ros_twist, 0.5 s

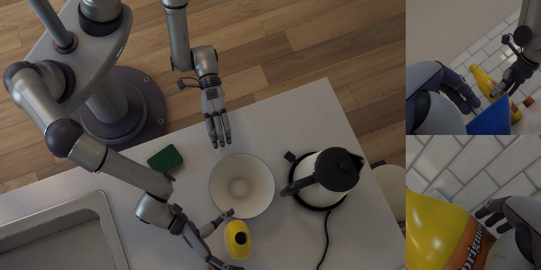R 816 -302 1015, 77 62 -17, 62 -78 -1, 106, tips 16 -25 128, 30 129 129, 6 128 130, -19 128 126. L 626 -76 990, 60 -58 -55, -32 46 -83, 47, tips 16 -20 137, 25 -83 138, 5 -83 138, -15 -84 134. Camera 756 -375 2246, -13 22 -97, 86 51 0

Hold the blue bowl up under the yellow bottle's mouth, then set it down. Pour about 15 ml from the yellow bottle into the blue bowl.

right_twist: {linear: {x: -0.003, y: 0.001, z: 0.002}, angular: {x: 0.00, y: 0.00, z: 0.00}}
right_gripper: {position: 0.106}
right_thumb: {thumb_x: -0.002, thumb_y: 0.001, thumb_z: 0.000}
right_index: {index_x: 0.000, index_y: 0.000, index_z: 0.000}
right_middle: {middle_x: 0.000, middle_y: 0.000, middle_z: 0.000}
right_ring: {ring_x: 0.000, ring_y: 0.000, ring_z: 0.000}
left_twist: {linear: {x: 0.090, y: -0.056, z: 0.013}, angular: {x: 0.00, y: 0.00, z: 0.00}}
left_gripper: {position: 0.055}
left_thumb: {thumb_x: 0.000, thumb_y: 0.000, thumb_z: 0.000}
left_index: {index_x: 0.000, index_y: 0.000, index_z: 0.000}
left_middle: {middle_x: 0.000, middle_y: 0.000, middle_z: 0.000}
left_ring: {ring_x: 0.000, ring_y: 0.000, ring_z: 0.000}
